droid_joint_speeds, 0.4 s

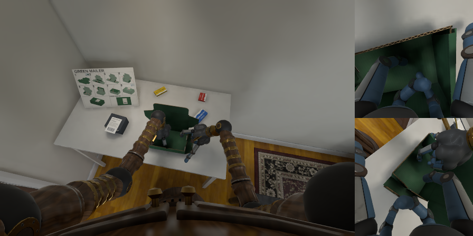R joints -32 -9 29 90 42 -73 8, 502 -96 121, 14 59 -79, 97 -24 0, 101, tips 0 -146 157, 45 0 179, 0 -26 114, -64 0 178. L joints -6 12 -17 62 4 -74 -52, 560 74 21, -1 0 -100, -28 96 0, 101, tips 0 146 157, 37 1 180, 0 25 113, -22 0 179. Torso joints 714. Base. Camera 94 -6 1141, 48 -3 -88, -6 -100 0

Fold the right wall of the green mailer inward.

[-0.05, -0.09, 0.19, 0.16, 0.05, -0.16, -0.04, 0.48, 0.000, 0.000, 0.000, 0.000, 0.000, 0.000, 0.000, 0.000, 0.000, -0.029, -0.003, 0.008, 0.00, 0.00, 0.00, 0.01, 0.00, 0.00, 0.00, 0.48, 0.000, 0.000, 0.000, 0.000, 0.000, 0.000, 0.000, 0.000, 0.000, 0.000, 0.000, 0.000, -0.001, 0.000, 0.000, 0.000]
